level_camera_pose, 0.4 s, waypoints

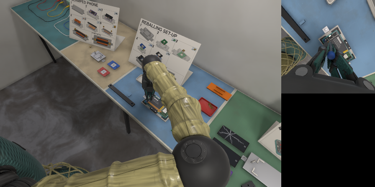R 44 757 533, 0 100 0, 100 0 -9, 8. Base. Camera 856, -1 81 58, 100 1 0
R511689383500600500600500491008 B500500500

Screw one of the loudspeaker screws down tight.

R511690383500600500600500491007
